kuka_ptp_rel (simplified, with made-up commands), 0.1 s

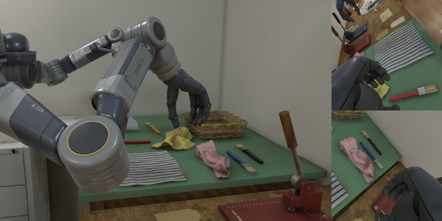R joints 38 79 -55 100 61 -93 29, 528 -140 193, 3 0 -100, 94 33 3, 34, tips 15 22 125, 21 71 126, 4 71 125, -12 71 122, -28 74 109. L joints 70 86 -61 83 118 -103 -59, 423 318 190, -1 0 -100, -13 99 0, 48, tips 15 -16 124, 21 -79 125, 4 -80 125, -12 -79 122, -28 -80 109. Torso joints 465. Base. Camera 290 -861 385, 25 95 -21, 97 -25 2

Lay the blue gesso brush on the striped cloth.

R: PTP_REL {A1 -2.42, A2 0.09, A3 -1.95, A4 -2.44, A5 -2.45, A6 2.21, A7 1.92}
R: GRIP(29.8)
R: SET_thumb({thumb_x 0.0, thumb_y 1.3, thumb_z 0.3})
R: SET_index({index_x 0.0, index_y -3.2, index_z -0.6})
R: SET_middle({middle_x 0.0, middle_y -2.2, middle_z -0.6})
L: PTP_REL {A1 -0.11, A2 -0.60, A3 -1.19, A4 0.28, A5 -0.20, A6 0.78, A7 -1.41}
L: GRIP(40.8)
L: SET_thumb({thumb_x 0.0, thumb_y -2.3, thumb_z 0.0})
